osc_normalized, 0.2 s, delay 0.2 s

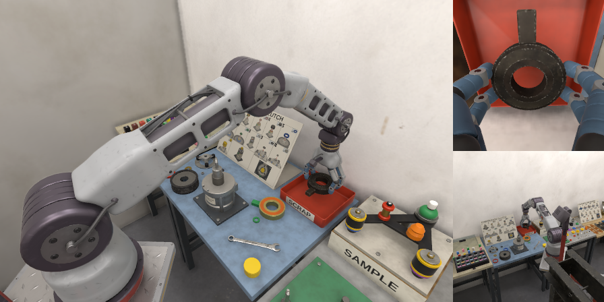R 685 -585 88, 1 0 -100, 75 66 1, 84, tips 19 -50 147, 18 50 147, -18 49 147, -18 -48 146. Base. Camera -16 -313 709, 82 9 -56, 7 -100 -6

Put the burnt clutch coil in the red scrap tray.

[-0.003, -0.002, -0.098, 0.000, 0.000, 0.000, -0.09, 0.000, 0.000, 0.000, 0.000, 0.000, 0.000, 0.000, 0.000, 0.000, 0.000, 0.000, 0.000, 0.000, 0.000, 0.000]
